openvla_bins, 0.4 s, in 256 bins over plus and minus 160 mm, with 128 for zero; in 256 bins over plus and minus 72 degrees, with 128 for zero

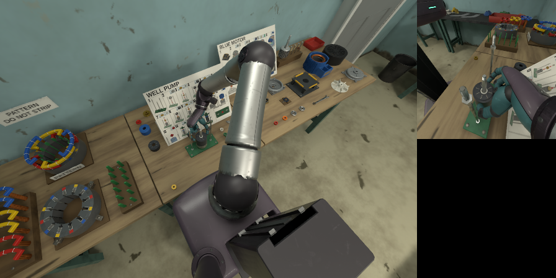R -40 -12 858, 29 83 49, -85 45 -26, 41, tips 16 9 119, 15 83 119, 6 45 63, -10 42 56, -22 42 51. Base. Head -31 60. Camera 834, 0 -50 -87

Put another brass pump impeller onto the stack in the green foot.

123 93 72 129 130 132 113 128 127 127 128 129 128 128 128 133 128 127 134 128 127 133 128 128 128 128 128
